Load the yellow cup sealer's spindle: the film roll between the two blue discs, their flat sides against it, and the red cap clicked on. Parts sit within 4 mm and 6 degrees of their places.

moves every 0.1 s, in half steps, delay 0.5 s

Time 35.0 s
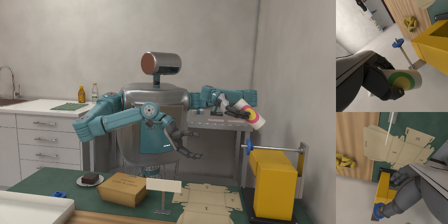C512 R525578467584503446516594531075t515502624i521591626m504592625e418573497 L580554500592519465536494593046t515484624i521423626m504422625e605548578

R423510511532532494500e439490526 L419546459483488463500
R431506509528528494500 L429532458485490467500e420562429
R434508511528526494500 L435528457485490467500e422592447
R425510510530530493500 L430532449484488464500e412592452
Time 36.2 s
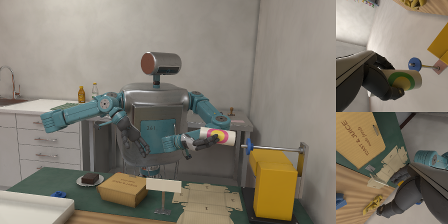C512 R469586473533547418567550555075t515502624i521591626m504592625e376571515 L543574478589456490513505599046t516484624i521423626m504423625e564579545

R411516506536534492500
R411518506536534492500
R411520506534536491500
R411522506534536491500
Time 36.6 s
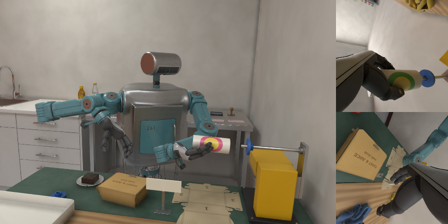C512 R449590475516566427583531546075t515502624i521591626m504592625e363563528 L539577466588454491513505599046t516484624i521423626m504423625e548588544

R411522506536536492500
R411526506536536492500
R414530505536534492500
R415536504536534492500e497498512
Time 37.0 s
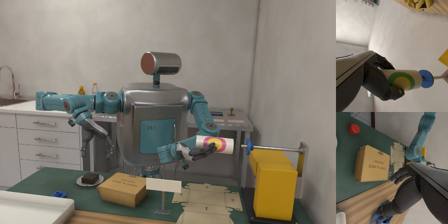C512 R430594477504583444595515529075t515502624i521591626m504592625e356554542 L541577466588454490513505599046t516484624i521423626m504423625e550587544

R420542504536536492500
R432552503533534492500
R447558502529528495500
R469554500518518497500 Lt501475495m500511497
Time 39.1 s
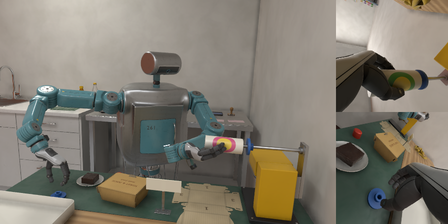C512 R392624481500600500596500473041t515519624i521576626m504575626e354550549 L549576464589455490513505599046t516485624i521423626m504423625e556587545

R500518500 L581498487e540486511
R500518500 L576498488
R500516500 L567498490
L557500491
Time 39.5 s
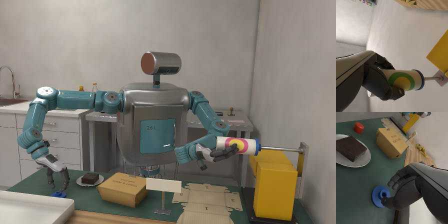C512 R392631481500600500596500473031t515524624i521569625m504571625e354552547 L561576462589455490513505599046t516485624i521423626m504423625e563586547

R499502502 L545500493
L533498497t500474494m501510497
L521498497
L511498497
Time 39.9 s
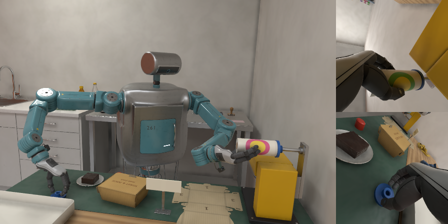C512 R392635481500600500596500473037t515521624i521573625m504573625e355553546 L578576460589455490513505599046t516485624i521423625m504423625e571584550

hold
hold
hold
Rt500505500i500496500m500495500 Lt499487498i500508499m500505499
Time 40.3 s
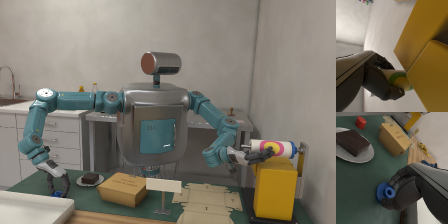C512 R392636481500600500596500473037t515521624i521573625m504573625e355554545 L588577458589455490513505599046t516485624i521423625m504423625e575583552

Lt500501500i500501500m500501500
Rt500505500i500496500m500495500 Li500499500m500499500
Rt500504500i500496500m500495500 Lt500501500i500498500m500498500
Rt500504500i500496500m500495500 Lt499501500i500497500m500497500
Rt500504500i500496500m500495500 Lt499502500i500497500m500497500
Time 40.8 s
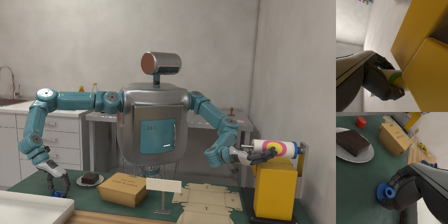C512 R392636481500600500596500473037t515521624i521573625m504573625e355554545 L590577458589455490513505599046t516485624i521423626m504423625e575583552

Rt500504500i500496500m500495500 Lt499507500i500492500m500492500
Rt500499500i500496500m500500499 L500502500t499508500i500491500m500491500
Rt500505499i500498500m500498499 Lm500493500
Rt501516496i499493498m500495498
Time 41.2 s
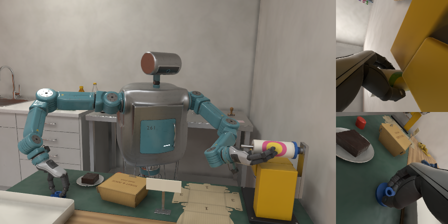C512 R392636481500600500596500473025t515527624i521567625m504566625e355554545 L590576458589455490513505599051t516488624i521421626m504422625e575583552

Rt502525491i499488495m500492497 Lt500501500
Rt501518494i499491496m500494497
R501486498t501515495i500491497 L485504502
R503462499499498502500m501493497 L458510507t500499500
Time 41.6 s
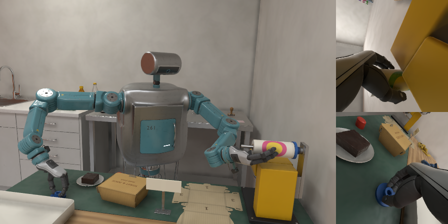C512 R392636481500600500596500473022t515527625i521564625m504564625e355554545 L590576458589455490513505599067t515495624i521413626m504413625e575583552

R513442501491490504500 L433516510
R531430500480478506500 L413520512e458514483
R549432500471470508500 L406522514501500503500e452514482
R564440500467466508500 L404522513501502506500e450516485
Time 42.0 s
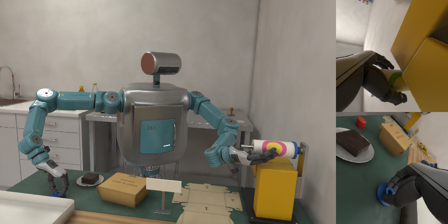C512 R392636481500600500596500473018t516531624i521564625m504564625e355554545 L589577458589455490513505599070t515496624i521411626m504411625e575583552

R572448498466464509500t501516495e499500506 L416518521505506515500e471516494
R578456497466464509500 L438512532510514532500e505512508
R581462494466464509500t501519494i499489497m500492498 L465504542515518545500e535510519
R582464497466464509500t501521493i499487496m500491497 L486496553515520547500e551508527
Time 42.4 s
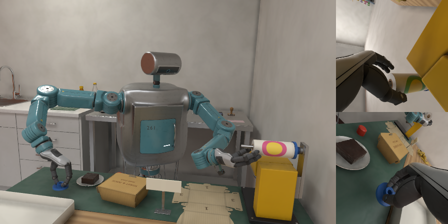C512 R396623481497599489599501484018t516530624i522563625m504564625e354549549 L574580460589455490514505599070t515496624i521411626m504411625e570586550

R582468497466464509500t501522492 L500494557516520546500
R581470494464464508500t501523492i499486495m501489496 L511490559515520545500
R577474494468466506500 L515490559514518546500
R567478495472472506500 L519490557515518547500
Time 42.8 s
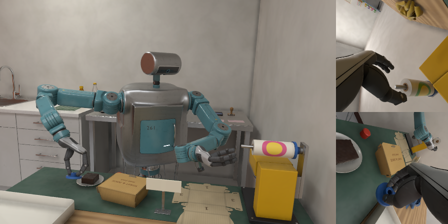C512 R412612479497593463599507509018t516530624i522563625m504564625e353548551 L558584465594472481520502598069t515496624i521411626m504411625e565589549

R557482496475474506500 L523490554515520547500
R556482497477474507500t501521493i499489496m500491496 L524490555515520547500
R564480495474472507500t500516495i499492497m500492497 L524490555516518546500
R572480493469470509500 L524492553516518546500
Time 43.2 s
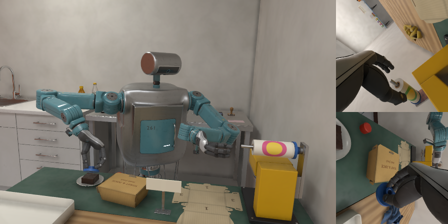C512 R430605478504580441593519532017t516531624i522563625m504563625e355552545 L558584477593507465535500594069t515496624i521411626m504411625e577591556

R579478490466466509500 L525492551515520547500e552488563
R582478493466464509500 L525492554515520547500
R582478493466464509500e551534440 L525492554516520546500
R582480493466464509500t501518494i499490497e554530444 L524496553518520547500
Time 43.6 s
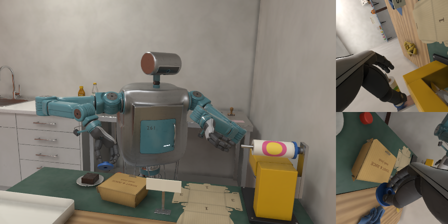C512 R443600476513569428584531545017t516530624i522562625m504563626e358558537 L562583488578543455548505588069t515496624i521411626m504411625e588592567

R582480490465464511500e560526445 L524496553518520547500
R582480490464466508500t500517495i499491498e561524451 L522496551516518546500
R583480488464466508500e562518454 L516498543512516538500
R583480488466464509500 L510498532509512527500
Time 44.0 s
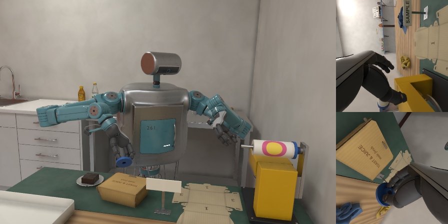C512 R461595474529551419568549555018t516530624i521563625m504563626e366568525 L566583500552571452557513581069t515496624i521411626m504411625e599590580

R581480487466464509500 L506498520507508516500
R581480487466464509500 L502500508
R583480488466464509500i499490497 L502502501501500503500
R583480488466464509500 L500502500
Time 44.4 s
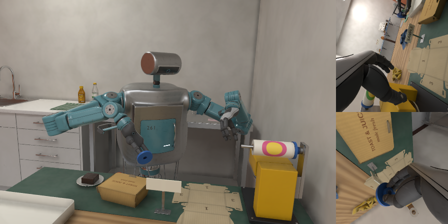C512 R480590472548532418549568555018t516530624i521563625m504563626e379573513 L570582511519588456562524574069t515496624i521411626m504411625e606588596

R584480486464464508500i500491497
R582482485463464510500t501519494i500489497m500491497
R582482485465466511500t501522492i499488495m500490496e565480479
R585482485466466509500t502524492i499487495
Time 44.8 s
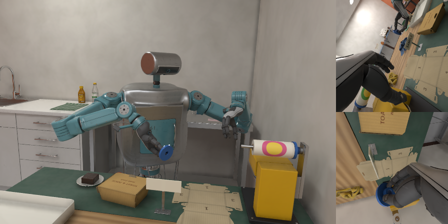C512 R498585470567516428530584546018t515530624i521563625m504563626e393576505 L570582515507590458563528572069t515496624i521411626m504411625e607588602

R585482485466464509500t502524491 L500500500
R583484484466464509500m501490496
R583486484466466509500
R582488485467468508500
